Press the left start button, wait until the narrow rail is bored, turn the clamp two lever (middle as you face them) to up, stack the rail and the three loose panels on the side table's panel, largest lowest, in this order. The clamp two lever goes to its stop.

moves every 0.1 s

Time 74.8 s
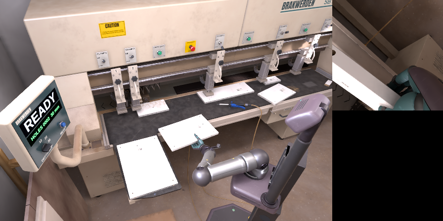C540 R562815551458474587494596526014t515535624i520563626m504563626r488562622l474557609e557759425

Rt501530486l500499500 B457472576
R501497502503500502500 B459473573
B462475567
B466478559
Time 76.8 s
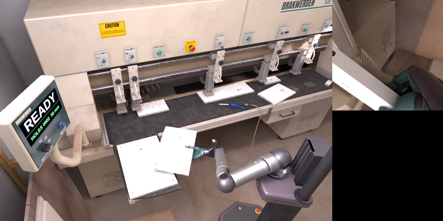C540 R542816522406472518473596511014t515534624i520563626m504563626r487562622l472557609e590772423

R467498507500474503500e489518547
R468498507500474503500
R467497508500475504500
R467497508500475504500
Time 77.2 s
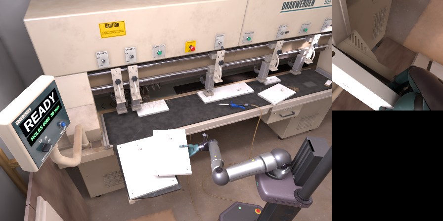C540 R531816523405472491471596503014t515534624i520563626m505563626r487562622l472557609e587778438

R467497508500475504500
R469498506499476503500
R478497505499482503500
R488497502
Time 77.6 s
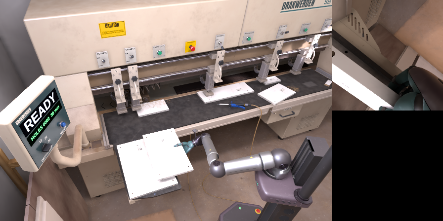C540 R522816524410471468471596497014t515534624i520563626m505563626r487562622l472557609e586782453

hold
hold
hold
R500497500497500502500
R500497500496500502500
